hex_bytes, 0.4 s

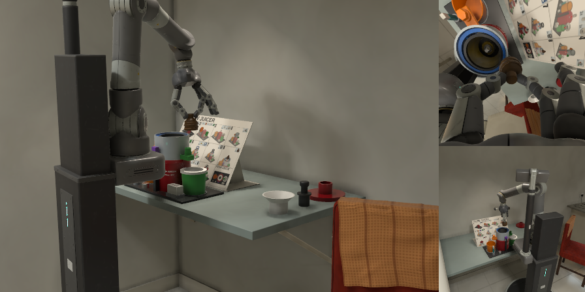R -115 267 2252, 11 99 -8, 97 -9 24, 18, tips 0 -23 175, 30 94 176, 0 19 177, -30 95 176. Base. Camera 1317, 0 17 98, 100 1 0

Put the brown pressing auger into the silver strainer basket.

8E74E77FA87E7C1B33FAF800800800800800800800800800800800800800800800
